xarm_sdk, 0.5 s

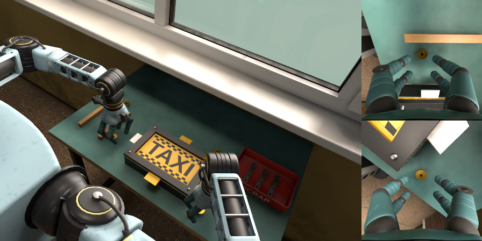R 327 -358 42, 0 0 -100, 71 -70 0, 49, tips 19 -33 131, 19 33 131, -19 33 131, -19 -33 131. L 390 31 43, 0 0 -100, 100 1 0, 39, tips 19 28 131, 19 -27 131, -19 -28 131, -19 28 131. Base. Camera -11 -420 731, 62 32 -72, 55 -83 10
right.set_servo_cartesian([327.3, -358.2, 42.2, 180.0, 0.1, 45.4])
right.set_gripper_position(375)
right.move_thumb(18.9, -32.8, 131.4)
right.move_index(18.6, 32.7, 131.3)
right.move_middle(-18.6, 32.9, 131.3)
right.move_ring(-18.6, -33.3, 131.4)
left.set_servo_cartesian([389.7, 31.5, 43.0, -179.7, -0.1, 90.4])
left.set_gripper_position(300)
left.move_thumb(18.8, 28.1, 131.0)
left.move_index(18.6, -27.5, 130.9)
left.move_middle(-18.6, -27.9, 131.0)
left.move_ring(-18.6, 27.5, 130.9)
base.move(0.0, 0.0, 0.0)

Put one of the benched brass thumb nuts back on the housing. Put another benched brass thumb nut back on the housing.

right.set_servo_cartesian([327.3, -357.8, 14.0, 179.9, 0.0, 45.4])
right.set_gripper_position(333)
right.move_thumb(18.9, -30.2, 131.3)
right.move_index(18.6, 30.7, 131.1)
right.move_middle(-18.6, 30.1, 132.0)
right.move_ring(-18.6, -29.5, 131.1)
left.set_servo_cartesian([389.6, 31.3, 14.4, -179.8, -0.1, 90.4])
left.set_gripper_position(302)
left.move_thumb(18.8, 28.3, 131.0)
left.move_index(18.6, -27.6, 131.1)
left.move_middle(-18.6, -28.1, 131.2)
left.move_ring(-18.6, 28.2, 131.2)
base.move(0.0, -0.1, 0.0)
